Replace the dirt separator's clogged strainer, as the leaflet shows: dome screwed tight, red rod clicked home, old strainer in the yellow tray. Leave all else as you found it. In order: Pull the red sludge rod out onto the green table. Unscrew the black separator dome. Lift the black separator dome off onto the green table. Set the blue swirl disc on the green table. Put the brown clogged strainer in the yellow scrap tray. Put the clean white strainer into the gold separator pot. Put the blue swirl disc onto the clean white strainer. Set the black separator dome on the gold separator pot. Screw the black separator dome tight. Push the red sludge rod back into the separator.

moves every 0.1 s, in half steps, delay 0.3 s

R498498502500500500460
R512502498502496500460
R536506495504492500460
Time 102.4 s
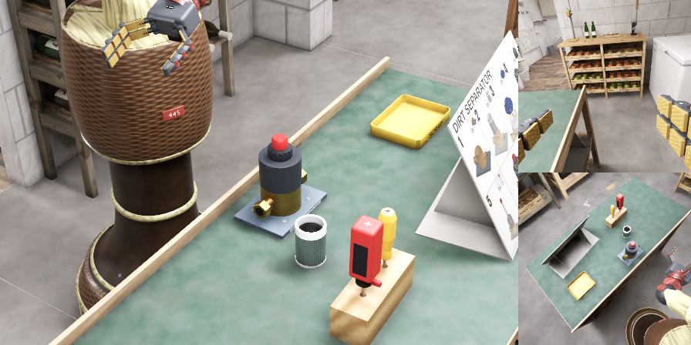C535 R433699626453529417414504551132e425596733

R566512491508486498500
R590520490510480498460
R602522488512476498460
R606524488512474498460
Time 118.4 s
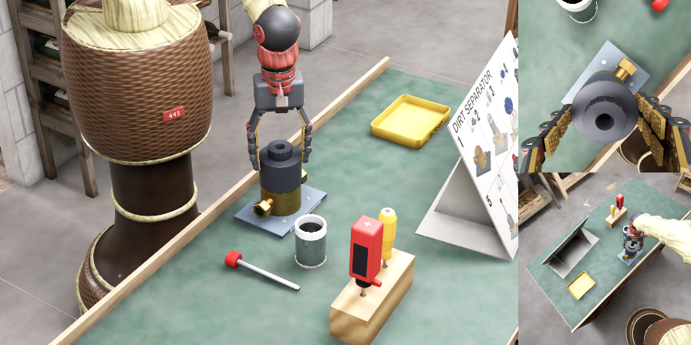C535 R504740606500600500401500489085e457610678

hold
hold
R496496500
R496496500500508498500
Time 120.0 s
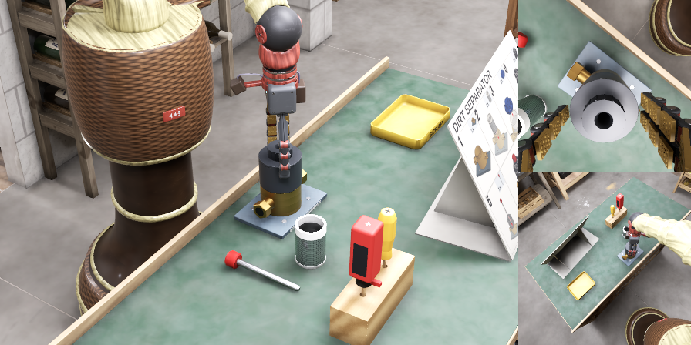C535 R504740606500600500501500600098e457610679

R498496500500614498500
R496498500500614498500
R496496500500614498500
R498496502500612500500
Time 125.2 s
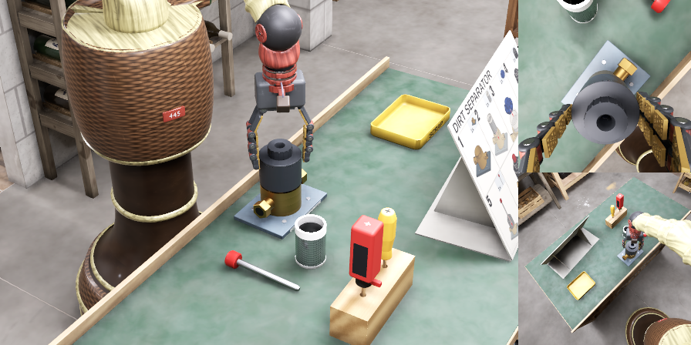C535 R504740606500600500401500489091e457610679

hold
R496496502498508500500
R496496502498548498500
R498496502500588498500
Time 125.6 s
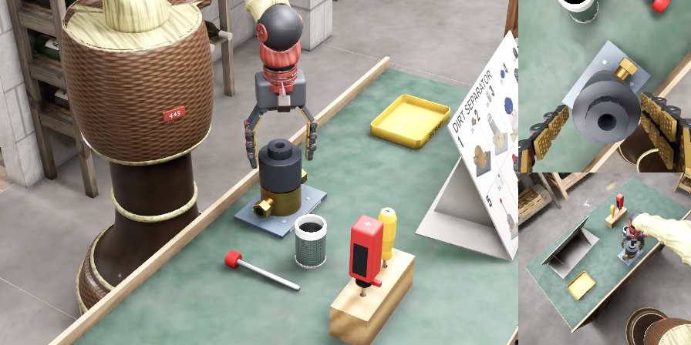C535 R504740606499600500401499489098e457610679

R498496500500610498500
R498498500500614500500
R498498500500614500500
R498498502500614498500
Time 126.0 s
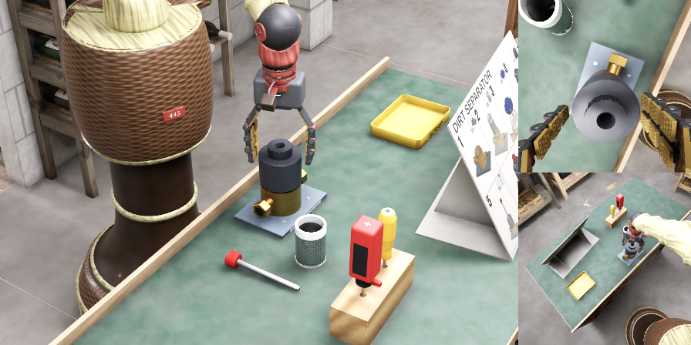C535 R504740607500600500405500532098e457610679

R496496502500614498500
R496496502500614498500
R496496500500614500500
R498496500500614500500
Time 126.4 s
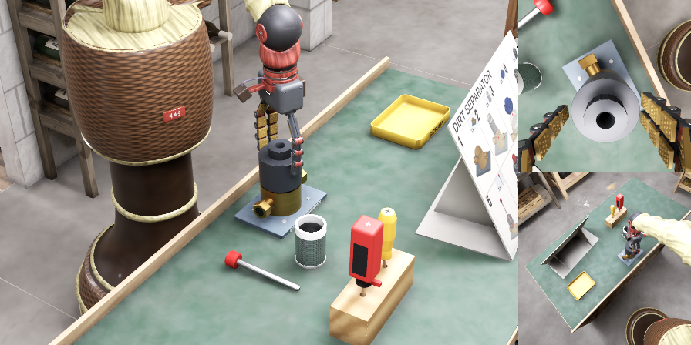C535 R504740607500600500460500592098e457610679

R498496500500614500500
R498496502500614498500
R496498502500614498500
R496498502500614498500
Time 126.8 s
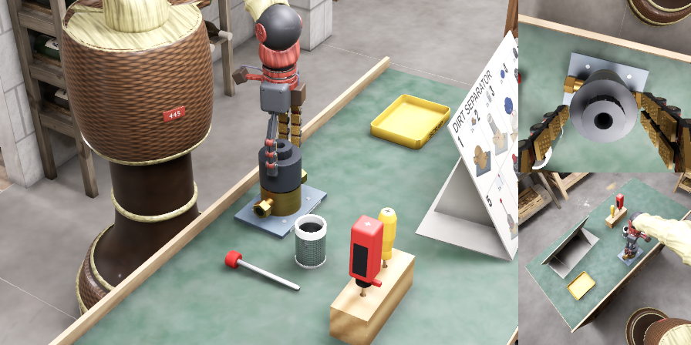C535 R504740606500600500542500591098e457610679

R496496500500614500500
R498496500500612500500
R498496502500612498500
R498498502500614498500
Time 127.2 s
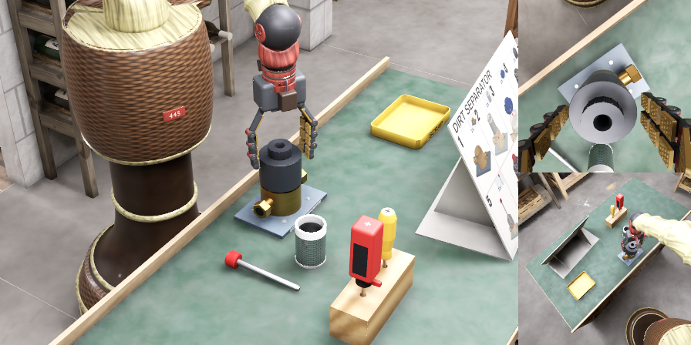C535 R504740606500600500596500530098e457610679

R496496502500614498500
R498496502500614500500
R498496500500614500500
R498496500500614498500
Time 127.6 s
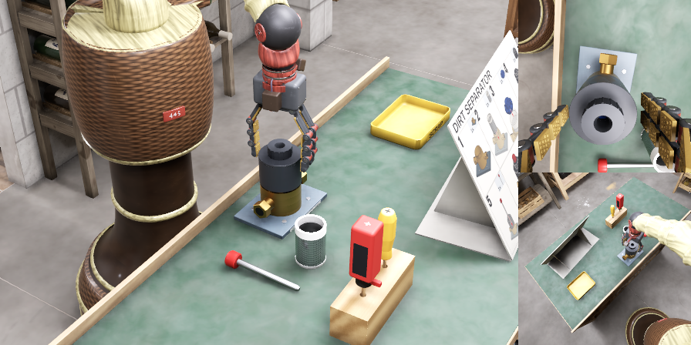C535 R504740606500600500586500449098e457610679

R496498502498614498500
R496496502500614500472
R498496502500614500500
R498496500500606498500
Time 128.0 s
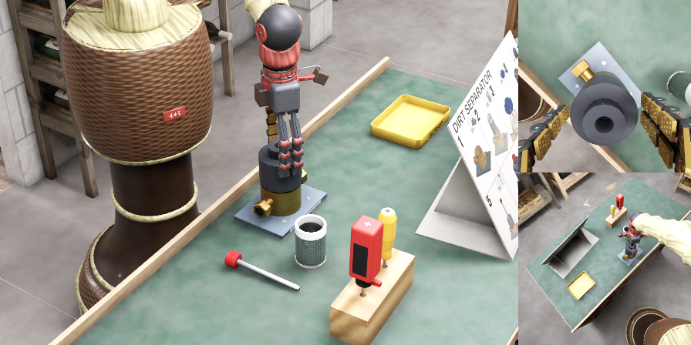C535 R504740606500600500520500402098e457610679

R498498500498566498500
R498496500500524500500
R498496502
hold
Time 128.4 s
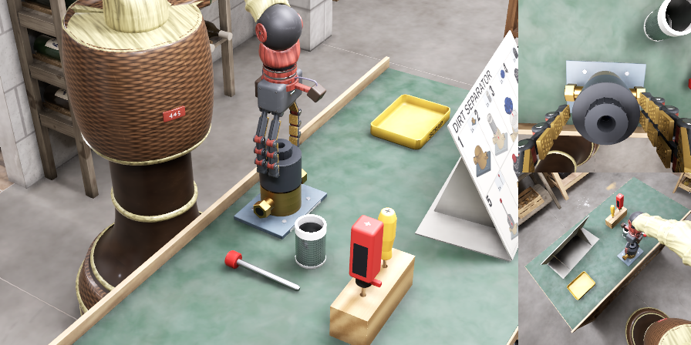C535 R504740606500600500445500417092e457610679

hold
hold
R498498504500452500500
R498498504500406500500
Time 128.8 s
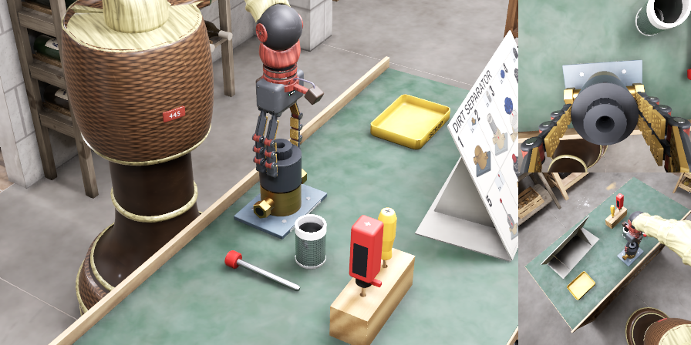C535 R504740606499600500441500419084e457610679

R498498504500386500500
R498498502500386500500
R498498502500386500500
R498498502500386502500
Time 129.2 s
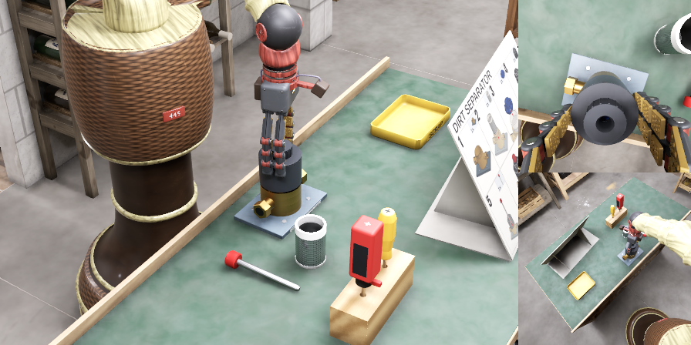C535 R504740606500600500480500402084e457610679

R498498500500386502500
R498498500500386502500
R498498498500386502500
R500498498500386502500
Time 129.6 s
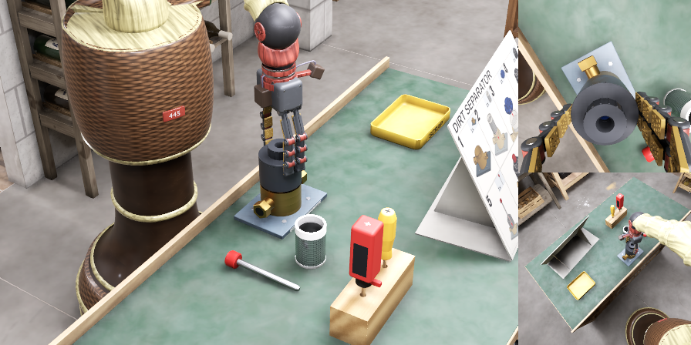C535 R504739607500600500560499420084e457610679

R500498498500386502500
R500498498500386504500
R502498498498386504500
R502498498498386504500
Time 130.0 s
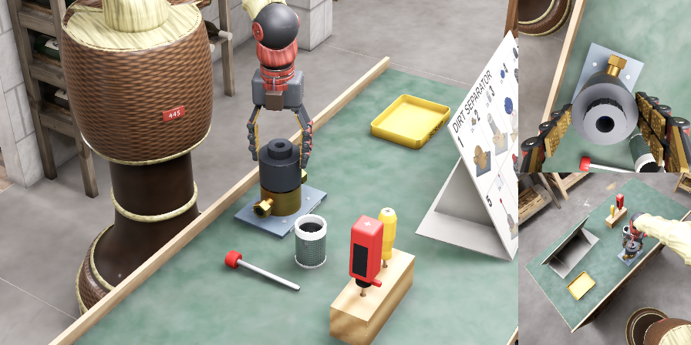C535 R504739607501600500600499491084e457610679

R504498498498386504500
R504498498498386504500
R504498500496386502500
R506496500496384500500
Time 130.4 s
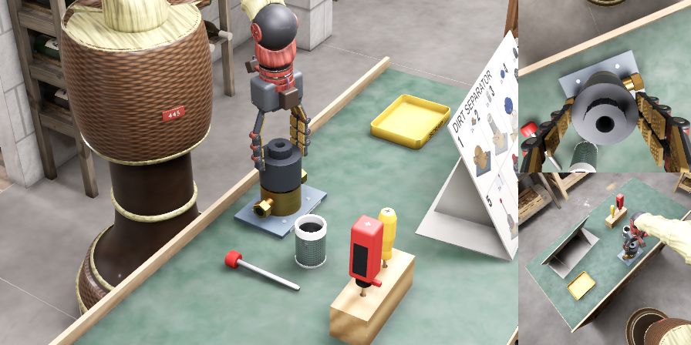C535 R503739607501600501574498568084e456610679

R506496500496384500500
R506498502496386500500
R506498502496386500500
R506498504496386498500
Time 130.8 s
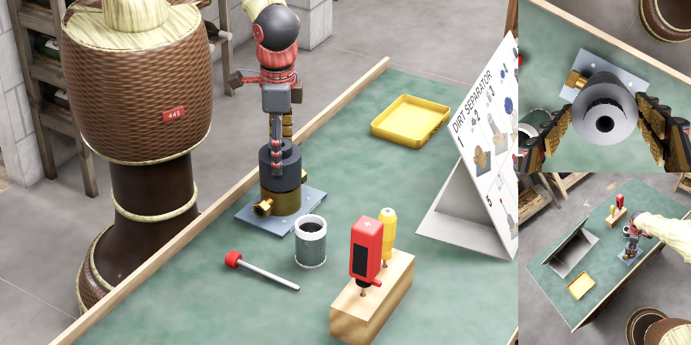C535 R503739606500600502498498600084e457610678

R506496504498386498500
R504496504498386498500
R504498506498386498500
R504498506500394498514
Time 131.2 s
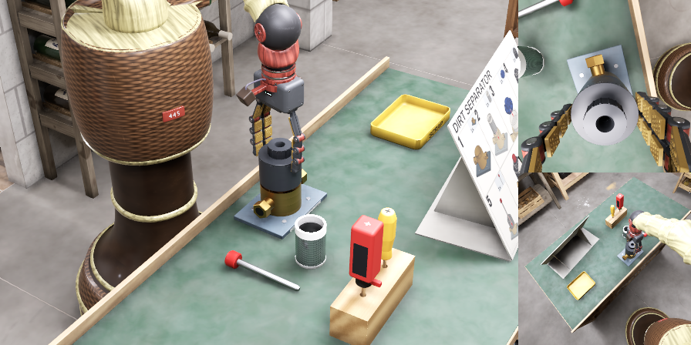C535 R503739606499600501425498566084e457610679

R502498506500432498500
hold
hold
hold
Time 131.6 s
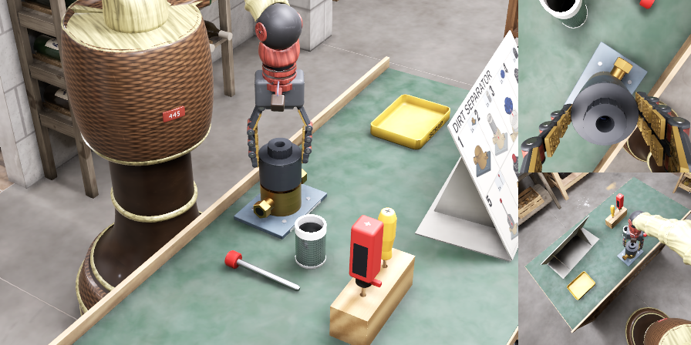C535 R504739606499600500400499494084e457610679

hold
R496496500500500500500
hold
R498496500500508500500
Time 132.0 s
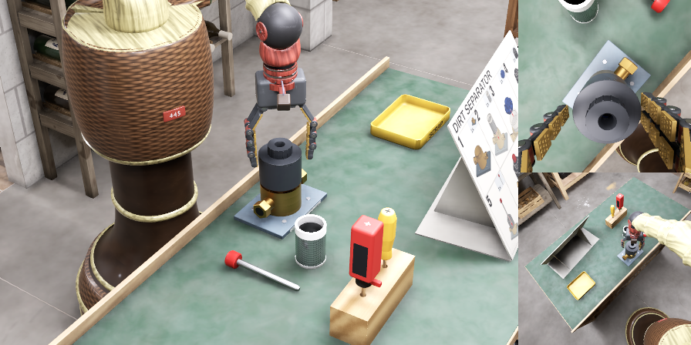C535 R504739607500600500401500490098e457610679

R498496502500546498500
R498496502500588498500
R496496502500610498500
R498496500500614500500
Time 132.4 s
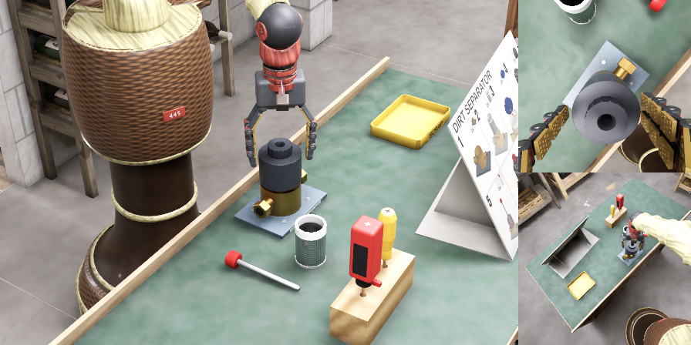C535 R504739606499600500400499495098e457610679

R498498500500614500500
R498498500500614500500
R496496502500614498500
R496496502498614498500
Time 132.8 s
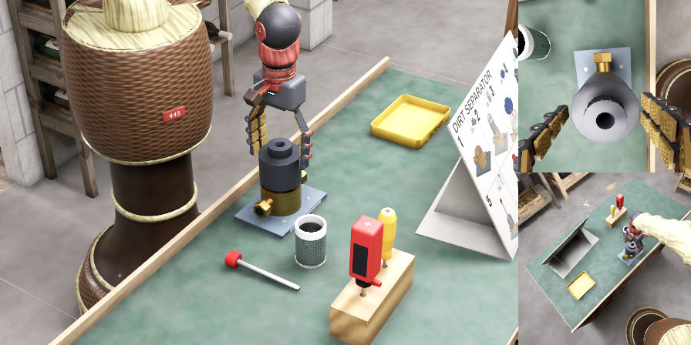C535 R504739606500600500426500568098e457610679

R498496500500614500500
R498496500500614500500
R498496500500614500500
R498498502500614498500
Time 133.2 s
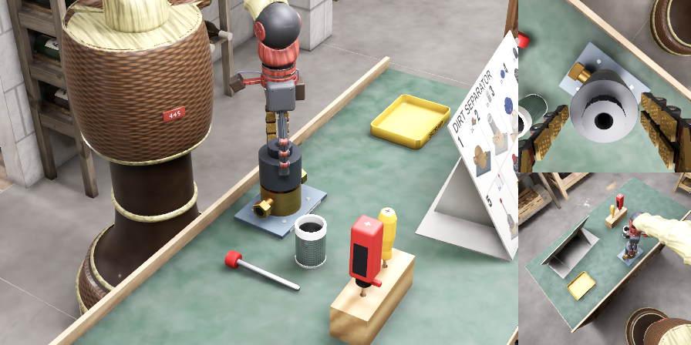C535 R504739607500600500501500600098e457610679

R498496502500614498500
R496496502500614498500
R496496500500614500500
R496498500500614500500
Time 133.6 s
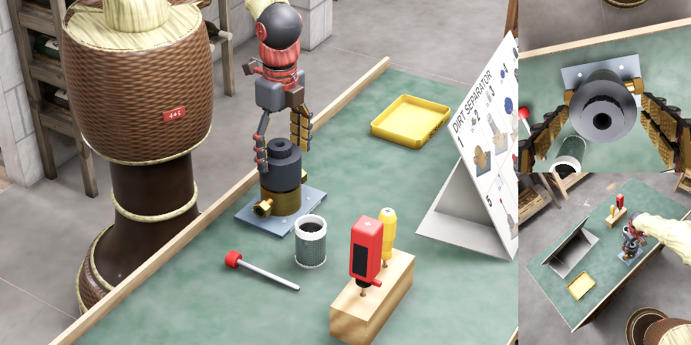C535 R505739606500600500575500566098e457610679

R498498500500614498500
R498496502500612498500
R496496502500612498500
R498496502500614500500
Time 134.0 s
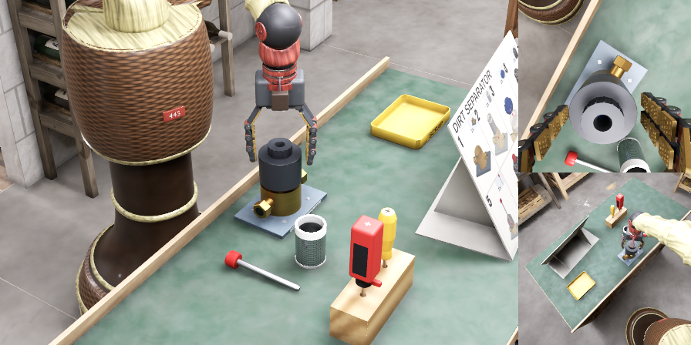C535 R504739606500600500599500488098e457610679

R498496502500614500500
R498496500498614500500
R496496500498614498500
R498496502500614498472
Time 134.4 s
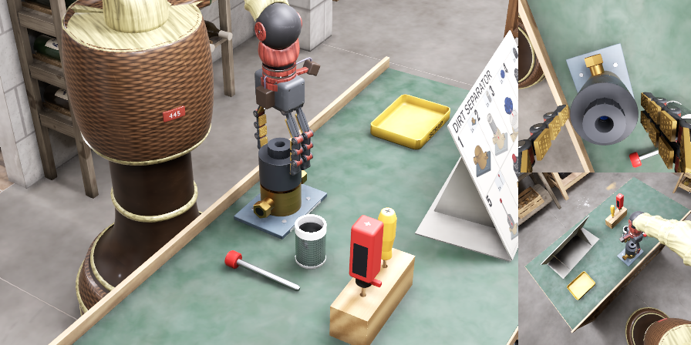C535 R504739607500600500558500418098e457610679

R498496502500614498500
R498498500500606498500
R496498500500566500500
R496496500500524500500
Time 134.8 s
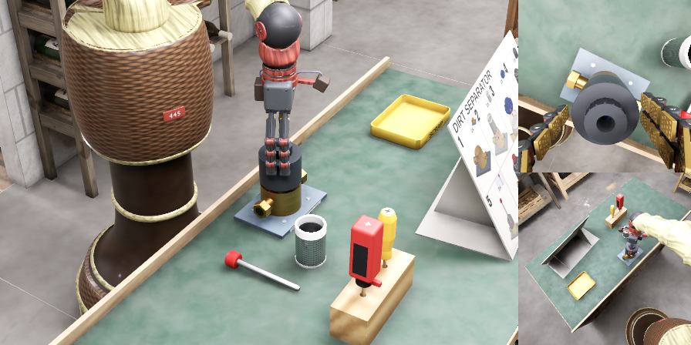C535 R504739607500600500478500402098e457610679

R498496502
hold
hold
hold
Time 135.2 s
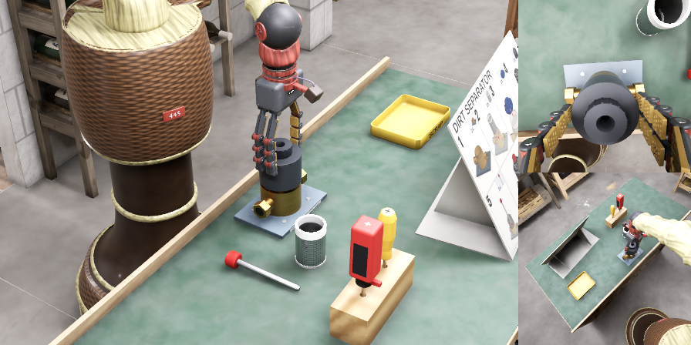C535 R504739606500600500441500419085e457610679

R498496504500454500500
R498496504500408500500
R498496502500388500500
R498496502500386502500
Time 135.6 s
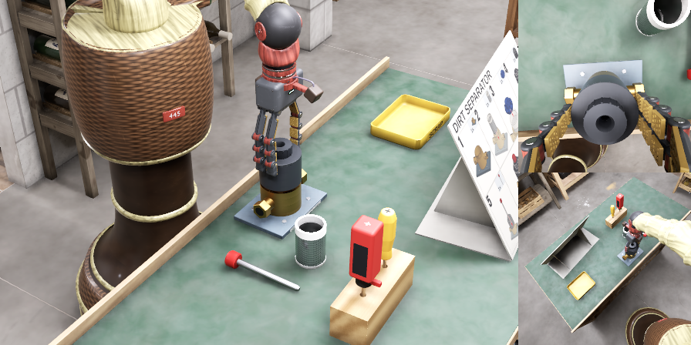C535 R504739606500600500444500417084e457610679

R498496502500386502500
R498496502500388500500
R498496500500388500500
R500496500500388500500
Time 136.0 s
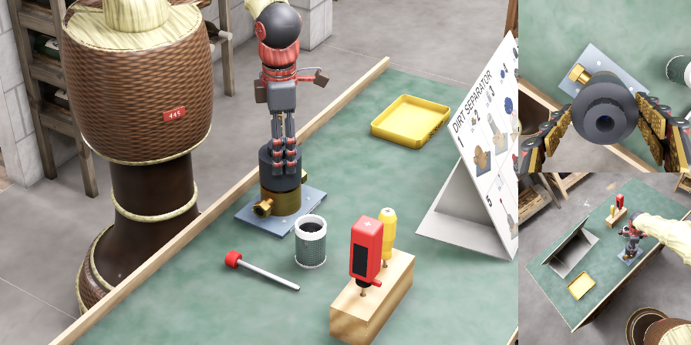C535 R504739606500600500521500402084e457610679

R500496500500388502500
R500496500500388502500
R500496498500388502500
R502496498500386502500
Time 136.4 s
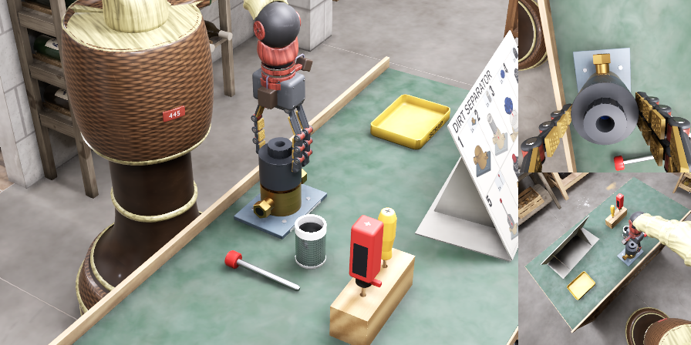C535 R504739607500600500586499449084e457610680

R502496498500386502500
R502496498500388504500
R504496500498388502500
R504496500498388502500
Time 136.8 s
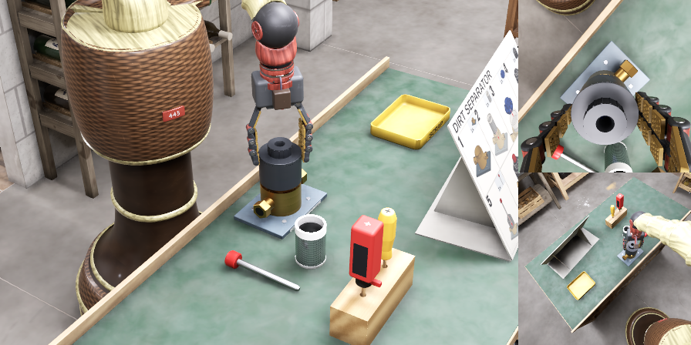C535 R504739607501600500596499530084e456610679

R504496500496388502500
R504496500496388500500
R504496502496386500500
R504496502496386500500
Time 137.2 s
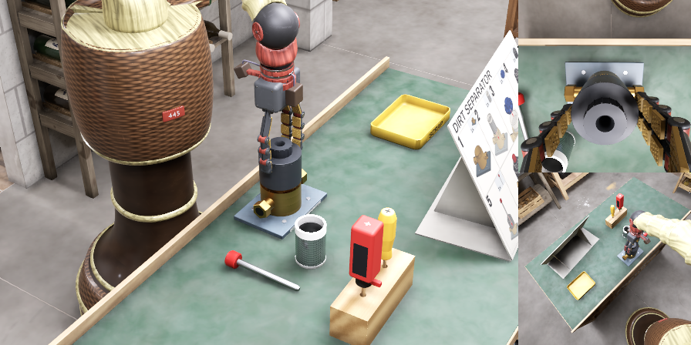C535 R503739606500600502544498590084e457610679

R504496502498388500500
R504494504498388500500
R504492504498388500500
R504490504498388498500
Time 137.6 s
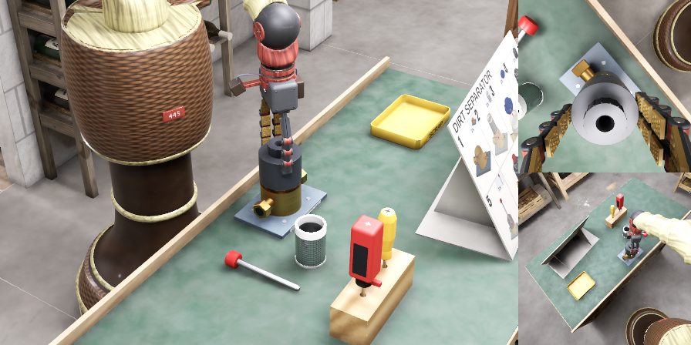C535 R503738606500600501463499593084e457610679

R504488504500388498500
R502488504500394500500
R502488504500432500500
hold
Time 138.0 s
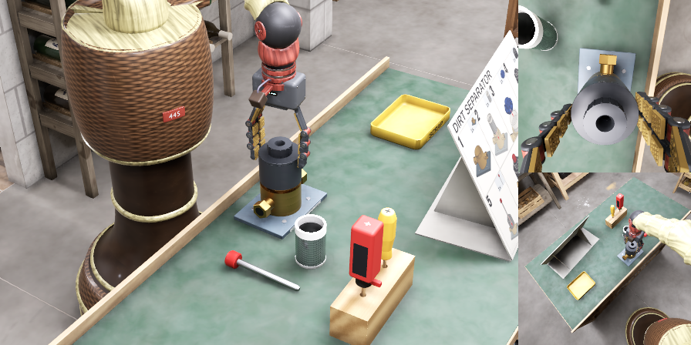C535 R504738606499600500407499536084e457610679

hold
R496496500500500498500
hold
R498496502
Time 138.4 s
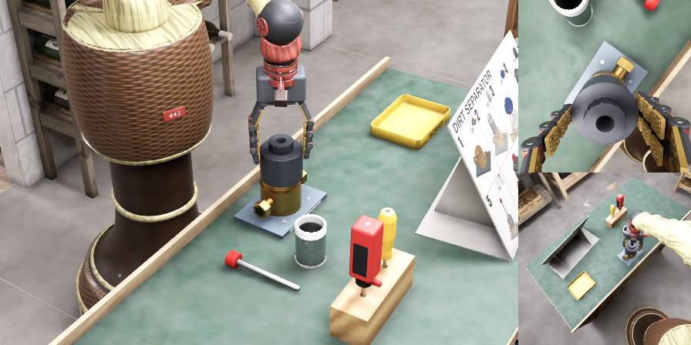C535 R504737607499600500400499496084e457609680

R498496502
hold
R498484502
R498460502
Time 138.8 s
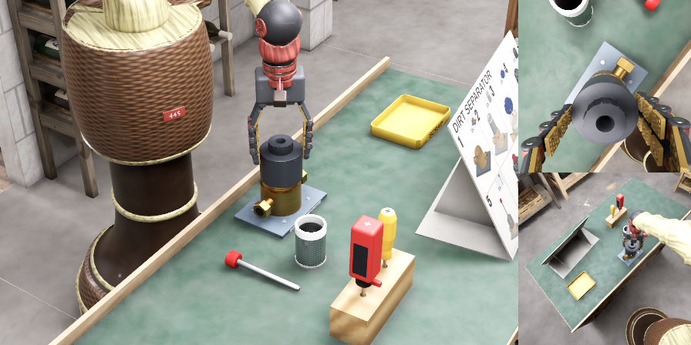C535 R504737606500600500400500496084e457609680

R498434500
R498418500
R514426498
R542446493
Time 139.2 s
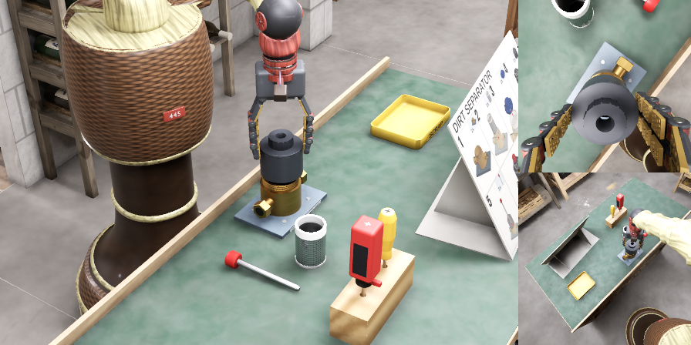C535 R505733606500600500400500496084e456608681

R570478488502498500500
R590504484500496500500
R590528484500496500500
R580550488
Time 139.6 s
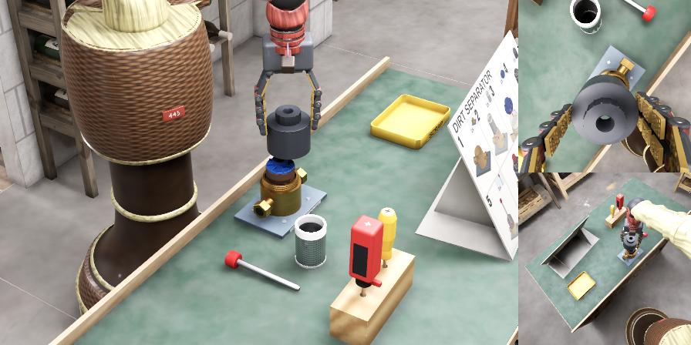C535 R510720606500600500400500496084e456604684

R566570489498498498500
R558580489498496496500
R554580491
R546576493498498498500
